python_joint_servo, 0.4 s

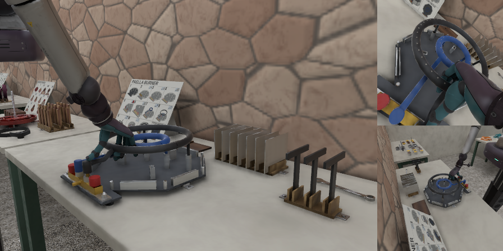R joints 85 84 29 113 -36 -3 -66, 311 -146 905, -11 7 -99, 89 44 -7, 62, tips 15 -38 105, 20 33 104, 5 46 118, -10 34 99, -28 94 108. Torso joints 961. Base. Camera 157 -1024 1189, 41 89 -22, 91 -42 -2
arm.servo_j([1.475, 1.471, 0.504, 1.979, -0.635, -0.055, -1.147])
arm.gripper.move(0.062)
arm.move_thumb(0.015, -0.038, 0.105)
arm.move_index(0.020, 0.033, 0.104)
arm.move_middle(0.005, 0.046, 0.118)
arm.move_ring(-0.010, 0.034, 0.099)
arm.move_little(-0.028, 0.094, 0.108)
torso.move(0.961)
base.move(0.000, 0.000, 0.000)

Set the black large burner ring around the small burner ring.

arm.servo_j([1.439, 1.487, 0.487, 1.950, -0.626, -0.056, -1.138])
arm.gripper.move(0.047)
arm.move_thumb(0.015, -0.036, 0.106)
arm.move_index(0.020, 0.027, 0.098)
arm.move_ring(-0.010, 0.034, 0.098)
arm.move_little(-0.028, 0.096, 0.107)
